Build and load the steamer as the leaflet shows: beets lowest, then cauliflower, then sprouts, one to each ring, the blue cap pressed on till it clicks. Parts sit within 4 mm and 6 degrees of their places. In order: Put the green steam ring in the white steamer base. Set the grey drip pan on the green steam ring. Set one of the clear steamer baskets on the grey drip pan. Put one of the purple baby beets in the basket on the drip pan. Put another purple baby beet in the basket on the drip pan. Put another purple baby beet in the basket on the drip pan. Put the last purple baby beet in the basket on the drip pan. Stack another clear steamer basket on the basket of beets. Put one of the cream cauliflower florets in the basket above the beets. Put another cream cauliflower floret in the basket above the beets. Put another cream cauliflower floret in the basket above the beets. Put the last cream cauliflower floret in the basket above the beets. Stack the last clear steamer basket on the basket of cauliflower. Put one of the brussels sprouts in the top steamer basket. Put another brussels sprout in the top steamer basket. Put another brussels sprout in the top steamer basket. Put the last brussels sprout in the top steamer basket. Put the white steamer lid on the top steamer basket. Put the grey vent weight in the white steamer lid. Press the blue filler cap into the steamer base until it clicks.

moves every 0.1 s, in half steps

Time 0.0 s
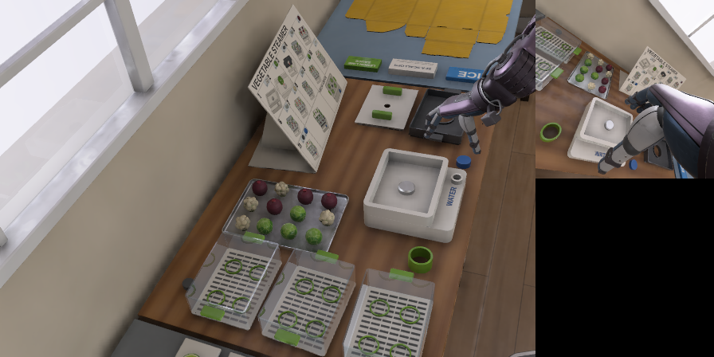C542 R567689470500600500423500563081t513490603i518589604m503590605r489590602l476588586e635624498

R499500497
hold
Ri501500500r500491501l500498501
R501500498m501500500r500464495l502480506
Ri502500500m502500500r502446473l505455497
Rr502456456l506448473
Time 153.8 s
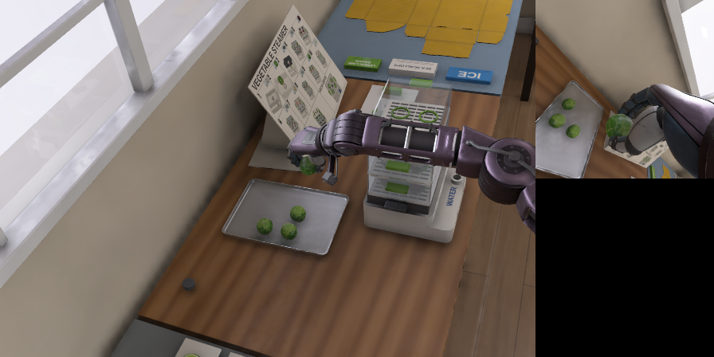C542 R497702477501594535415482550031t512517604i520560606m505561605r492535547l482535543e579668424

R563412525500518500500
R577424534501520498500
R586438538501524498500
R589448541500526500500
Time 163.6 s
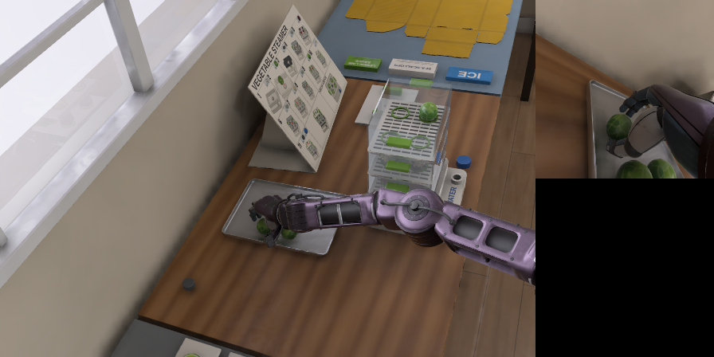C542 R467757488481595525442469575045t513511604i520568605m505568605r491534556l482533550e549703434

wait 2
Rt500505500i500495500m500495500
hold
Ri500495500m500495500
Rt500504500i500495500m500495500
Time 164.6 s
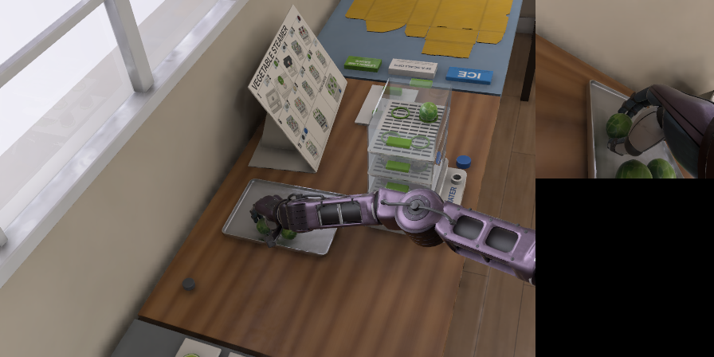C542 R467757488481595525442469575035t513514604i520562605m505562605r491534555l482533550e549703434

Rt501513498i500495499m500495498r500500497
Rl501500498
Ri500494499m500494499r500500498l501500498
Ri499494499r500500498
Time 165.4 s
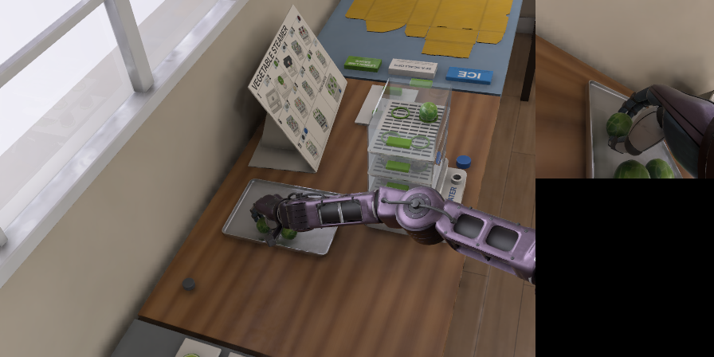C542 R468756489481595525442469575032t513516604i520561605m505561605r492533550l482533545e550701435

R539416511500506500500
R552406512500508500500
R561402516500508500500r500501499l500501499
R563402517500508500500e568430534
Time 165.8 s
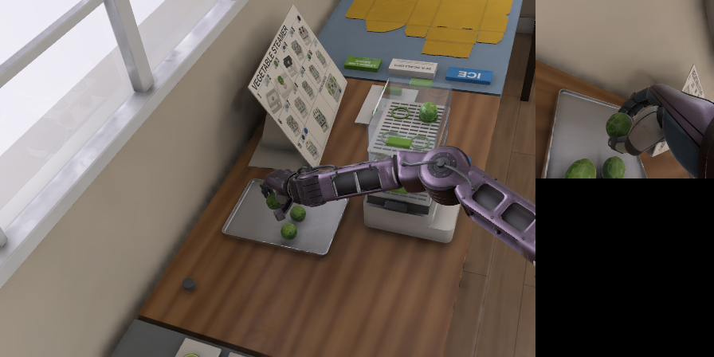C542 R477738492482595526446469578032t513516604i520561605m505561605r492533549l482533544e562686445

R564402517498508499500
R564406517498508499500
R565408520500508500500r500501499l500501499
R569410522500510500500
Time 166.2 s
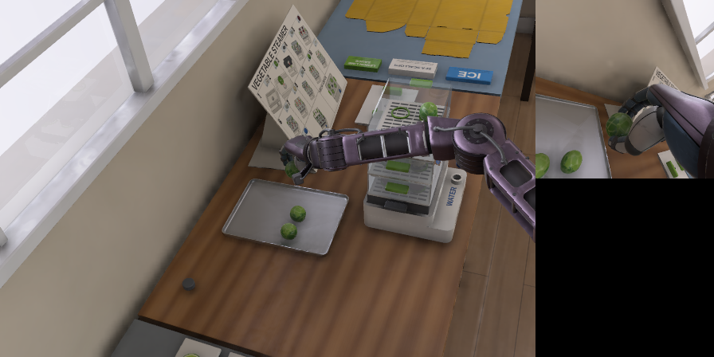C542 R490718496483595527450469581032t513516604i520561605m505561605r492534548l482534543e576675450

R574412521499510497500e562458508
R575414522499510497500
R578418521500512500500r499501499
R582422523500512500500
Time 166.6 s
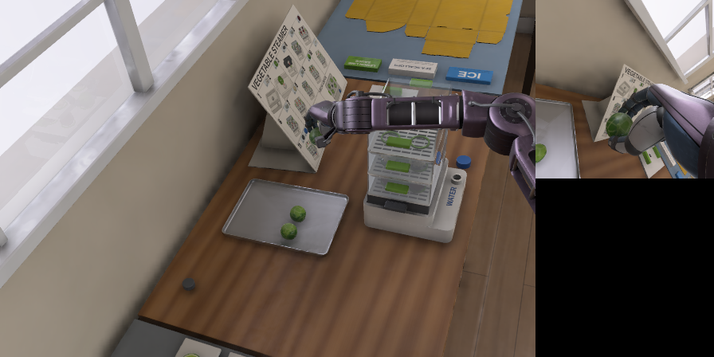C542 R506701501485595528457469585032t513516604i520561605m505561605r492535547l482535543e589667452

R585428524500512500500
R588432528501512498500
R593436528501512498500e562488499
R595444528500512500500e560492498
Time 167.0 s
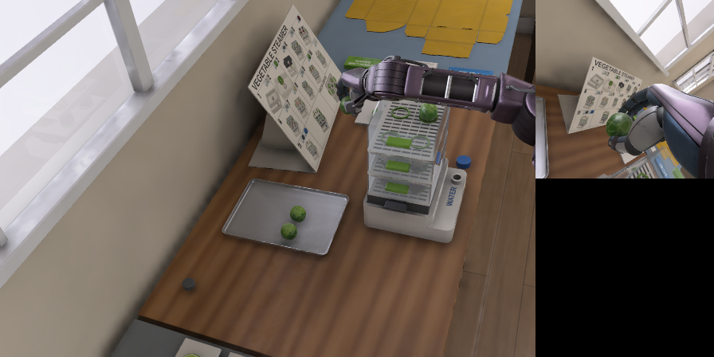C542 R522688507488595529463469587032t513516604i520561605m505561605r491536547l482535542e602665453

R598454530500514500500
R600468531500514500500
R589506526500514500500
R574546521501512498500
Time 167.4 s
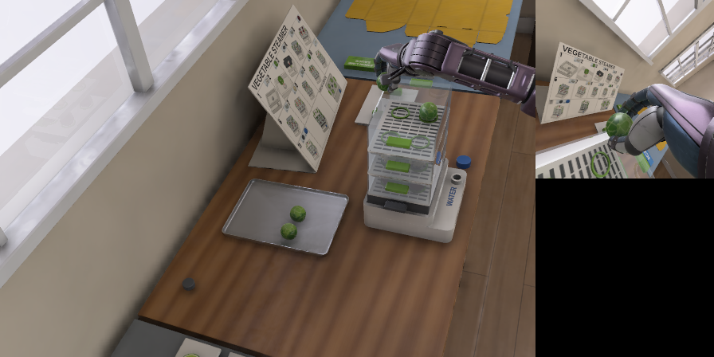C542 R544681514490595529472469591032t513516604i520561605m505561605r491536547l482535542e614668453

R546568514
R520568504
R503542499
R499514497
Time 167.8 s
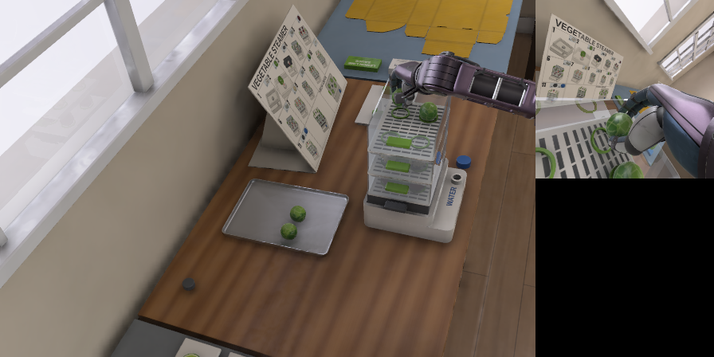C542 R551694517492595530475469592032t513516604i520561605m505561605r491536547l482535542e621675453

hold
hold
R499512497
R499524497
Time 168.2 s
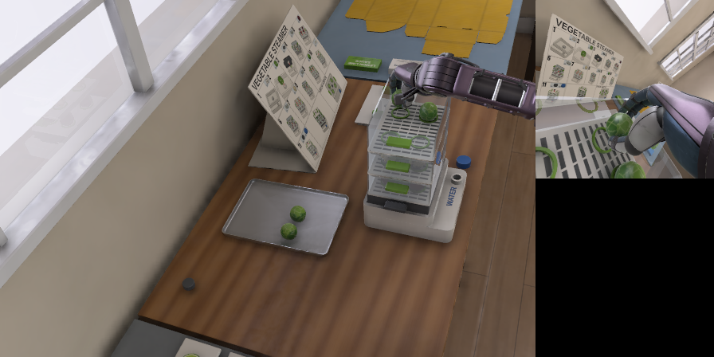C542 R551695516492595530475469592032t513516604i520561605m505561605r491536547l482535542e621676453

R499528497500502500500
R500522496
R500512496
R499504497
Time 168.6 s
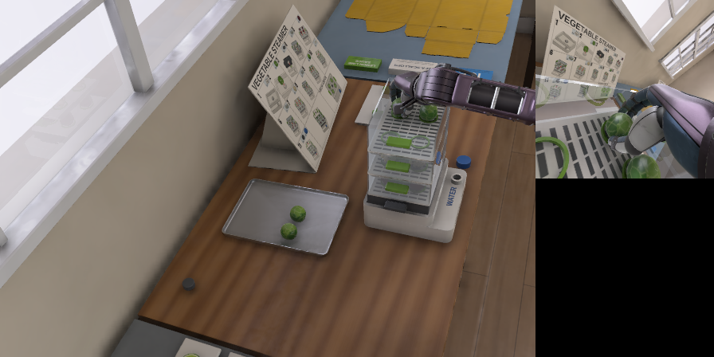C542 R551700516492595530475469592032t513516604i520561605m505561605r491536547l482535542e621677454

hold
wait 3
R500498496
hold
R499498497
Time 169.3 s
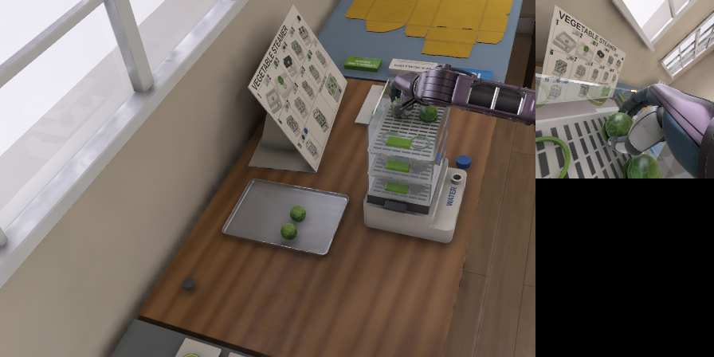C542 R550700516492595530475469592032t513516604i520561605m505561605r491536547l482535542e621677454

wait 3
Rt500506499i500497500m500497499
Rt501500500i500499500m500499500
Rt500498500i500502500m500502500
Rt500496500i500504500m500504500
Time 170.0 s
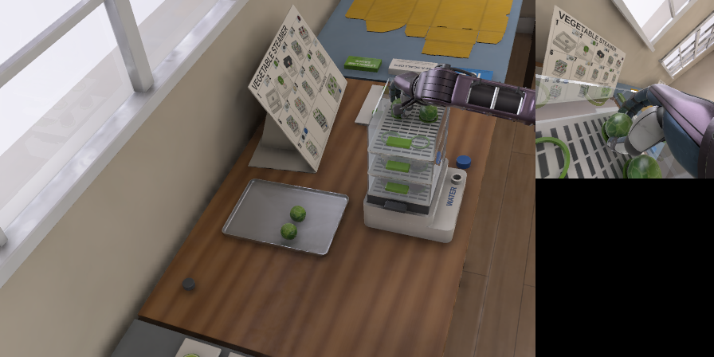C542 R550700516492595530475469592035t513515604i520562605m505562605r491536547l482535542e621677454

Rt500495500i500506500m500507500r500500501l500500501
Ri500505500r501497503l501499504
Rt500498500i500503500m500503500r500498505l500499503
Rr500499503l501499505
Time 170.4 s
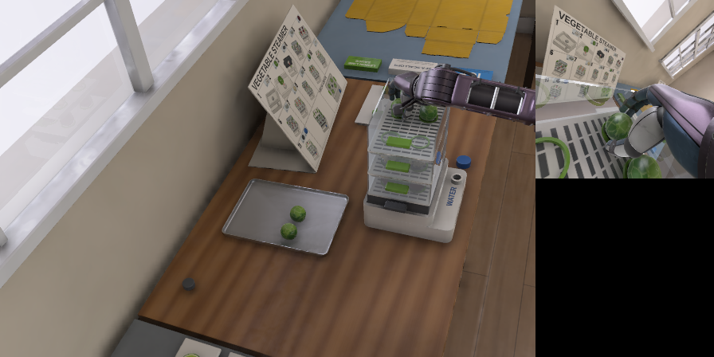C542 R550700516492595530475469592045t513510604i520568605m505568605r492534549l482534545e621677454

R499484497r500500502
R499456497r500501503l501499503e495480498
R492428492498498499500r500501503l500499502e485464495
R480410487496496498500l500500501e472454494
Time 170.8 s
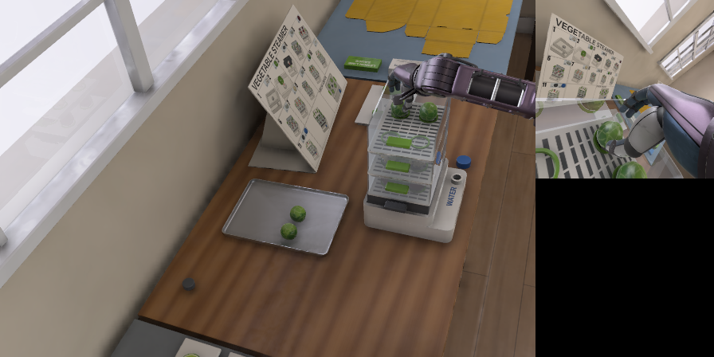C542 R550694516492595530475469592045t513510604i520568605m505568605r492534553l482533549e620673453

R456416476493490497500r500500502l500500501e454450495
R429444467488484497500e441450494
R413478460486482496500
R407504457485480494500
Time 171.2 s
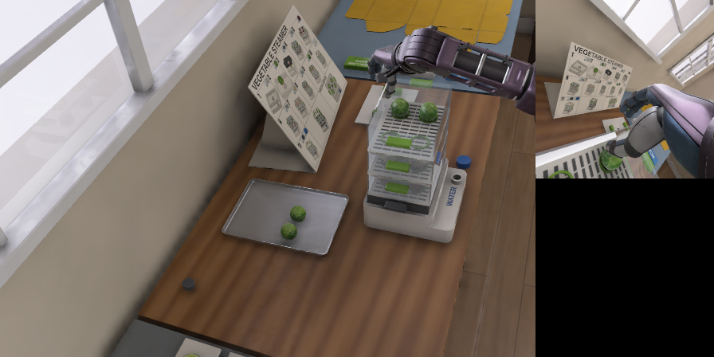C542 R537680510492597521465477591045t513510604i520568605m505568605r492534555l482533550e608663452

R406524456485480494500
R407540457485480494500
R411552459485480494500
R419558460487482494500
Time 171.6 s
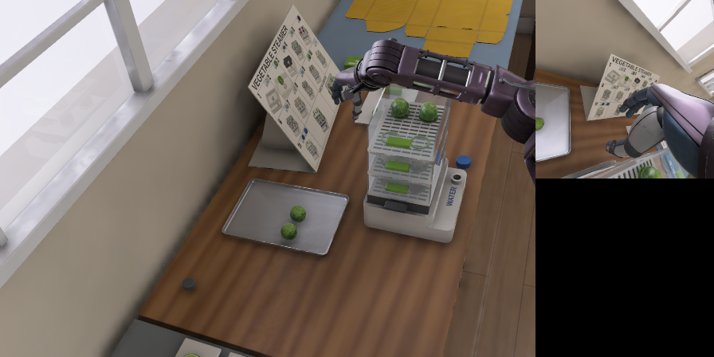C542 R518688501495599510452489587045t513510604i520568605m505568605r492534555l482533550e593662451

R423564462488484493500
R426570463490484493500e438518492
R428576464490484493500e439522491
R432578466490484493500
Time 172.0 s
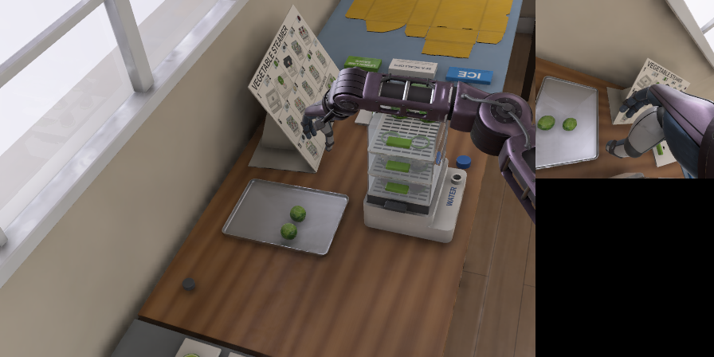C542 R503703493500600501441499581045t513510604i520568605m505568605r492534555l482533550e580666449

R436580467492486494500
R439582471492486494500
R442584472493488495500
R447590472493488495500
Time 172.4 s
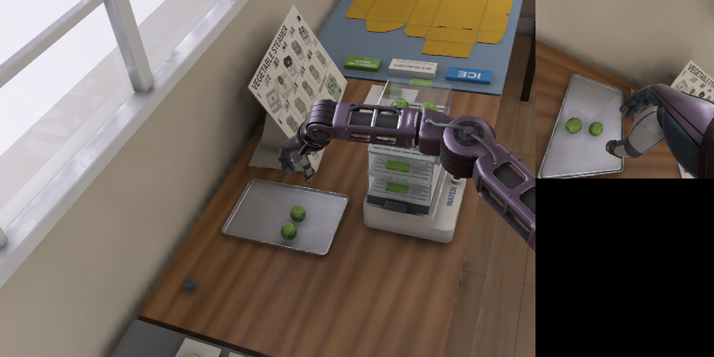C542 R490720487505600495434507575045t513510604i520568605m505568605r492534555l482533550e566675446

R454594475495490496500
R463598479495492496500
R475592487
R486582492498498499500
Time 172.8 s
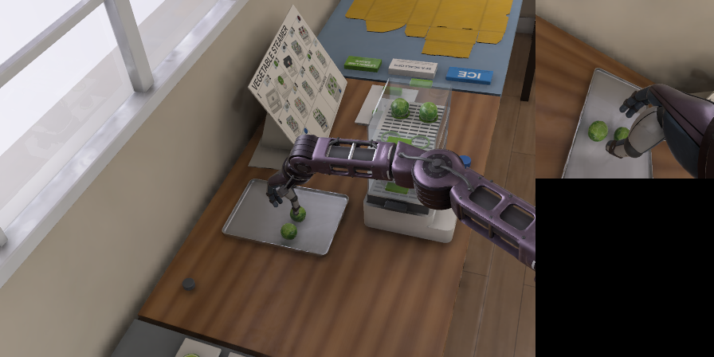C542 R482740483509599491430512570045t513510604i520568605m505568605r492534555l482533550e555688441

R495556496
R500526496
R502504496
hold
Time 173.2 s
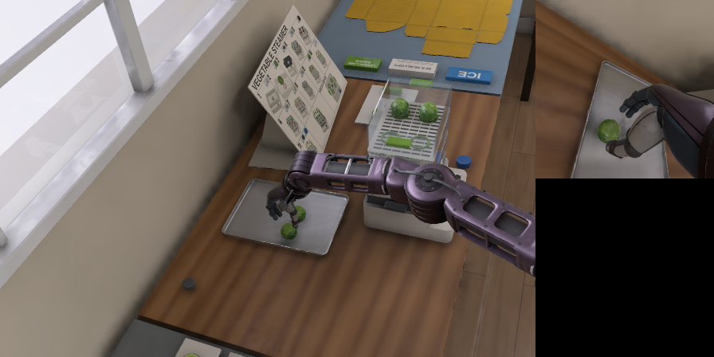C542 R481748483509599491430513570045t513510604i520568605m505568605r492534555l482533550e553693439

R501496498
hold
hold
R502518496
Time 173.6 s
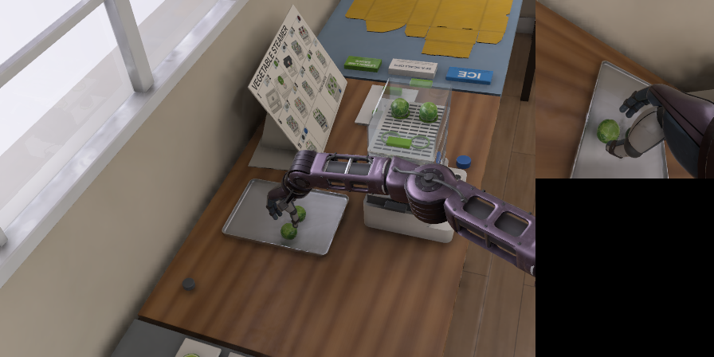C542 R481748483509599491430513570045t513510604i520568605m505568605r492534555l482533550e553693439

R502538496
R501546498
R501540498
R502522496
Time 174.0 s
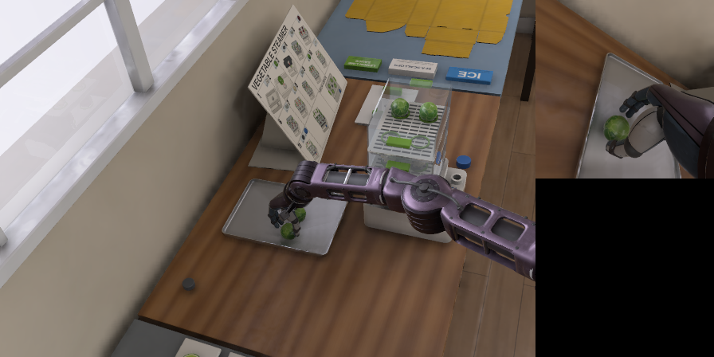C542 R481756483509599491430513570045t513510604i520568605m505568605r492534555l482533550e551698437

R502506496
hold
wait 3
Rt500505500i500495500m500490500
hold
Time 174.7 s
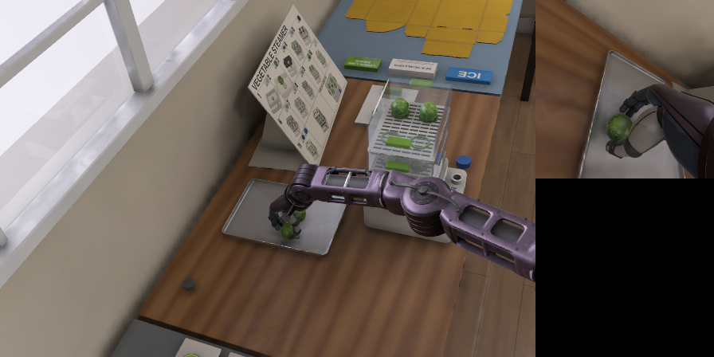C542 R481757483509599491430513570043t513511604i520567605m505567605r492534555l482533550e551699437

Rt500505500i500495500m500495500
Rt500501500i500495500m500499500
Rt499499500i500495500
Rt499500500i500498500
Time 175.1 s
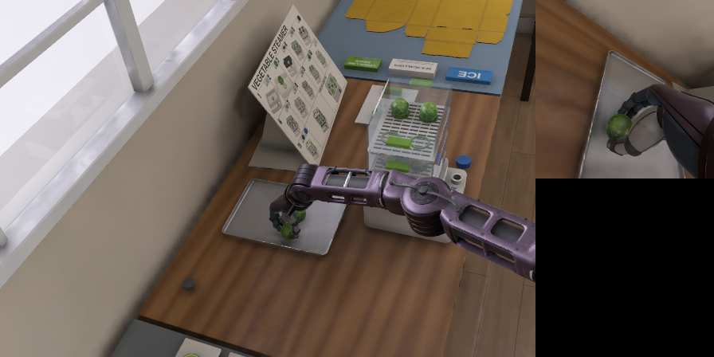C542 R481757483509599491430512570035t513513605i520561605m505561606r492534555l482533550e551699437

Rt500505499m500497499
Rt501511499i500499500m500495499r500500498l500500498
Rt501513498i499496499m500494498l501500498
Rr500500498
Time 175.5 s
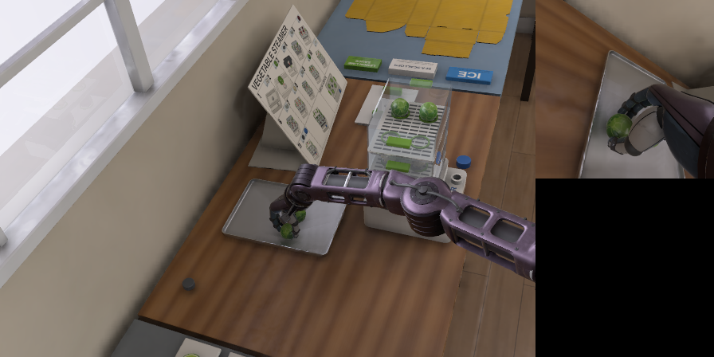C542 R481757483509599491430512570032t513516604i520560605m505561605r492534554l482533548e551699437

Rt501512498i499493499m500491498r500500498l501501498
Rm500492498r500500498l501500498
Ri500494499r500500498
Rr500500498l500500498
hold
Rr500500498l500500498
hold
Rr500501498l500501498
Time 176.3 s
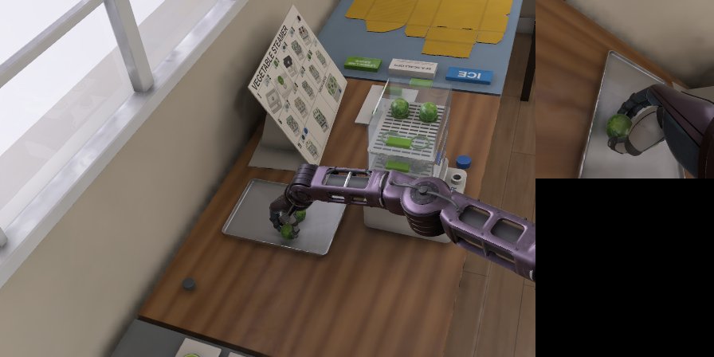C542 R481757483509599491430512570031t513516604i520559605m505560605r492534549l482533545e551699437

hold
hold
R506478481502496501500e531464529
R512454464502492501500r500501499l500501499
R522434449500490500500
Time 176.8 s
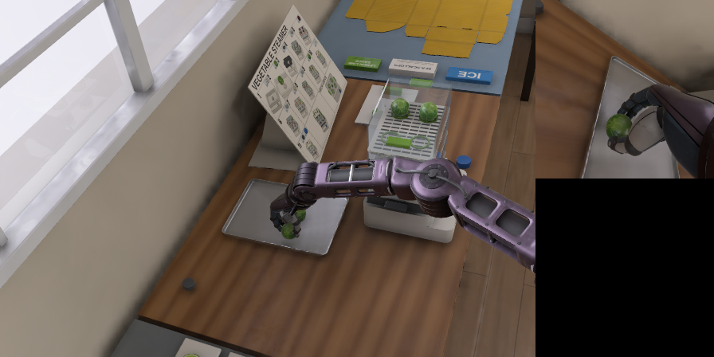C542 R482752479509599492427512568031t513516604i520559605m505560605r492535548l482535543e556693442

R519420441498490499500
R519414436498488499500
R518414434498488499500
R518414434500488500500e535440509
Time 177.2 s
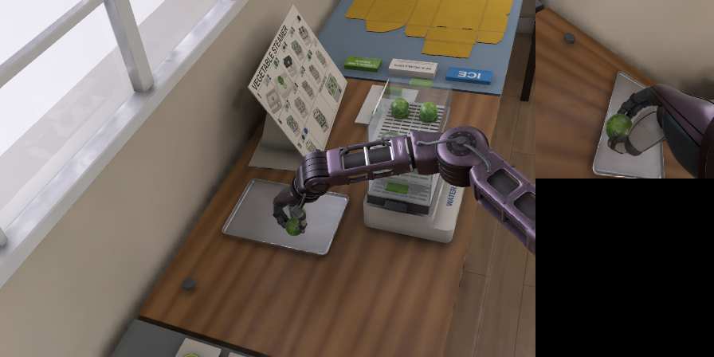C542 R486735466509599493422512562031t513516604i520559605m505560605r492536547l482535542e567680447

R520414435500488500500
R520414435498488499500
R519416436498488499500
R516426444498488499500
